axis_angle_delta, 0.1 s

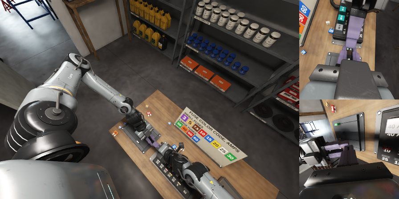R 288 133 126, -14 69 -71, 14 -69 -71, 5. L 283 158 113, 14 -69 -71, -98 -19 0, 18. Base. Camera 196 55 893, 26 40 -88, 84 -55 0

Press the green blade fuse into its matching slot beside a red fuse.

right position: 0.0 0.0 0.0; rotation: -0.82 -0.26 -0.51 0.2; gripper: 0.0
left gripper: 0.9
base: 0.0 0.0 0.0
